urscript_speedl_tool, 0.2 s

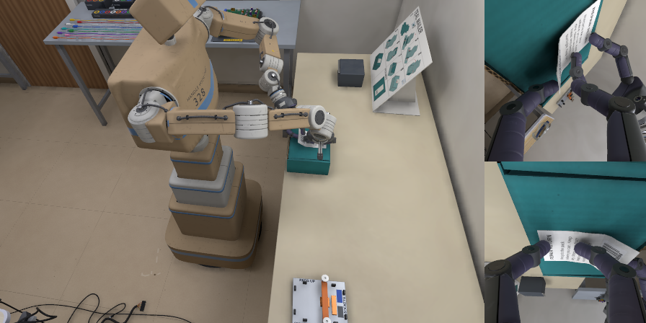R 206 928 821, 8 86 50, -99 1 16, 28, tips 0 -26 146, 0 19 146. L 139 909 854, 44 51 -74, 66 -74 -12, 13, tips 0 15 146, 0 -15 147. Base. Camera 1822, -7 78 63, 100 9 0

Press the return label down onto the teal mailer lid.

speedl(in_tool([0.002, 0.014, 0.004, 0.00, 0.00, 0.00]), a=5) # right
rq_move(152) # right
set_thumb([0.000, -0.014, -0.003]) # right
set_index([0.000, 0.028, 0.000]) # right
speedl(in_tool([0.000, 0.000, 0.000, 0.00, 0.00, 0.00]), a=5) # left
rq_move(230) # left
set_thumb([0.000, 0.000, 0.000]) # left
set_index([0.000, 0.000, 0.000]) # left
set_base([0.000, 0.000, 0.00])
